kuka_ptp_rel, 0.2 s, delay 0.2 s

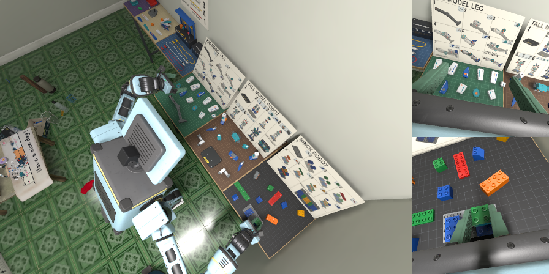R joints 124 106 -102 113 -106 36 17, 469 -579 56, 72 -3 -69, -5 -100 0, 30. L joints 107 52 -33 122 -124 102 46, 555 301 322, 82 -1 -58, -1 -100 0, 110. Torso joints 329. Base. Camera 313 -361 1223, 18 30 -94, 81 -58 -4

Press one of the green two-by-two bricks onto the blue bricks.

R: PTP_REL {A1 -0.52, A2 -0.85, A3 -0.81, A4 -0.73, A5 -0.90, A6 -0.25, A7 1.21}
R: GRIP(0.0)
L: PTP_REL {A1 0.18, A2 -0.23, A3 -0.24, A4 -0.18, A5 -0.15, A6 0.06, A7 -0.01}
